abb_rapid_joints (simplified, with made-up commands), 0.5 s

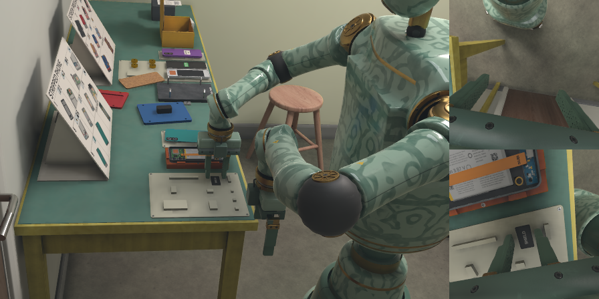R joints 43 48 -61 110 89 -107 -4, 396 -241 21, 0 0 -100, -100 -3 0, 34. L joints 92 37 -106 127 103 -93 121, 335 126 118, 0 1 -100, 0 100 1, 110. Torso joints 368. Base. Camera 581 1031 859, -14 -85 -51, -99 10 9
T_ROB_R: MoveAbsJ [43.5,48.3,-61.2,110.1,89.3,-107.2,-3.8], v10, fine, tool0;
T_ROB_R: g_MoveTo 34.0;
T_ROB_L: MoveAbsJ [91.5,36.5,-106.4,127.4,103.4,-92.6,120.6], v10, fine, tool0;
T_ROB_L: g_MoveTo 110.0;
Set_torso [367.6];
Set_base [0.0,0.0,0.0];

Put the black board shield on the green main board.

T_ROB_R: MoveAbsJ [42.8,47.6,-61.5,108.6,88.1,-106.4,-4.9], v20, fine, tool0;
T_ROB_L: MoveAbsJ [91.5,36.5,-106.4,127.3,103.4,-92.6,120.5], v10, fine, tool0;
Set_base [0.1,-0.1,0.0];
